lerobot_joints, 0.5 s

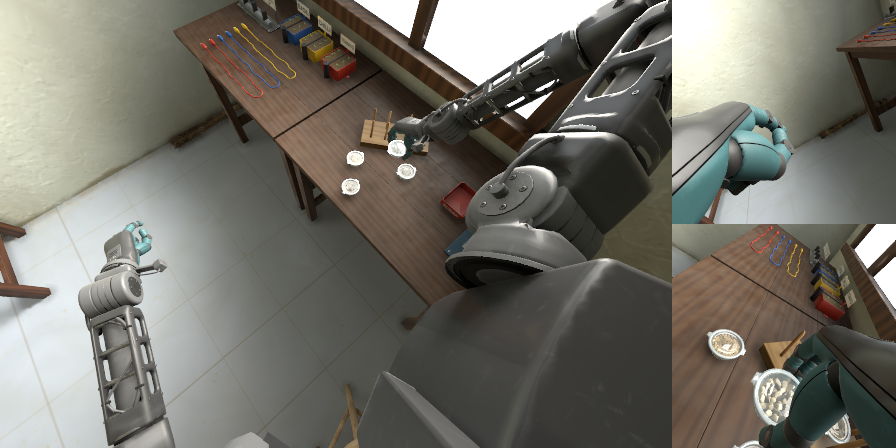R joints 30 119 -89 123 -8 -22 124, 250 -596 117, 1 0 -100, 86 -51 0, 50, tips 16 12 125, 21 79 126, 4 75 125, -13 112 120. L joints 46 13 -49 65 30 -37 19, 719 22 126, 25 -21 -95, -88 35 -31, 0, tips 33 -78 95, 29 -110 122, 6 -40 64, -10 -38 59. Torso joints 409. Base. Camera 186 -49 767, 17 -32 -93, -88 -47 0
{"right_j1.pos": 29.5, "right_j2.pos": 119.3, "right_j3.pos": -89.5, "right_j4.pos": 122.7, "right_j5.pos": -8.2, "right_j6.pos": -21.5, "right_j7.pos": 124.5, "right_grip.pos": 52, "right_thumb_x.pos": 16.4, "right_thumb_y.pos": 11.9, "right_thumb_z.pos": 124.8, "right_index_x.pos": 21.2, "right_index_y.pos": 79.3, "right_index_z.pos": 125.7, "right_middle_x.pos": 4.3, "right_middle_y.pos": 75.2, "right_middle_z.pos": 125.5, "right_ring_x.pos": -12.8, "right_ring_y.pos": 112.4, "right_ring_z.pos": 119.9, "left_j1.pos": 45.8, "left_j2.pos": 12.9, "left_j3.pos": -49.3, "left_j4.pos": 64.6, "left_j5.pos": 29.9, "left_j6.pos": -36.8, "left_j7.pos": 19.5, "left_grip.pos": 0, "left_thumb_x.pos": 32.8, "left_thumb_y.pos": -78.4, "left_thumb_z.pos": 94.8, "left_index_x.pos": 28.8, "left_index_y.pos": -109.6, "left_index_z.pos": 121.5, "left_middle_x.pos": 5.6, "left_middle_y.pos": -40.2, "left_middle_z.pos": 64.0, "left_ring_x.pos": -9.9, "left_ring_y.pos": -37.5, "left_ring_z.pos": 58.6, "t1.pos": 408.7, "forward.pos": 0.0, "left.pos": 0.0, "turn_left.pos": 0.0}

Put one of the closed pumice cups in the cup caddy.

{"right_j1.pos": 40.2, "right_j2.pos": 112.5, "right_j3.pos": -86.8, "right_j4.pos": 97.0, "right_j5.pos": -20.8, "right_j6.pos": 17.3, "right_j7.pos": 110.7, "right_grip.pos": 49, "right_thumb_x.pos": 16.5, "right_thumb_y.pos": 13.5, "right_thumb_z.pos": 124.8, "right_index_x.pos": 21.1, "right_index_y.pos": 77.0, "right_index_z.pos": 125.6, "right_middle_x.pos": 4.2, "right_middle_y.pos": 75.9, "right_middle_z.pos": 125.5, "right_ring_x.pos": -12.7, "right_ring_y.pos": 111.6, "right_ring_z.pos": 119.9, "left_j1.pos": 45.8, "left_j2.pos": 12.9, "left_j3.pos": -49.3, "left_j4.pos": 64.5, "left_j5.pos": 29.9, "left_j6.pos": -36.8, "left_j7.pos": 19.5, "left_grip.pos": 0, "left_thumb_x.pos": 32.1, "left_thumb_y.pos": -78.8, "left_thumb_z.pos": 95.0, "left_index_x.pos": 28.8, "left_index_y.pos": -109.3, "left_index_z.pos": 121.7, "left_middle_x.pos": 5.6, "left_middle_y.pos": -39.9, "left_middle_z.pos": 63.9, "left_ring_x.pos": -9.9, "left_ring_y.pos": -37.5, "left_ring_z.pos": 59.3, "t1.pos": 408.6, "forward.pos": -0.1, "left.pos": -0.2, "turn_left.pos": 0.0}
